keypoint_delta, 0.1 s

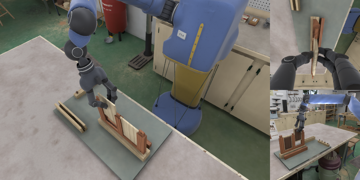R -141 614 443, 29 94 -19, 66 -5 75, 7, tips 0 -13 176, 15 16 178, -15 16 177. Base. Camera 890, -2 77 64, 100 3 0

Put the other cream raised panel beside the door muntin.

R499532501505500504496501494t500522489i500481492m500482492 B500500500
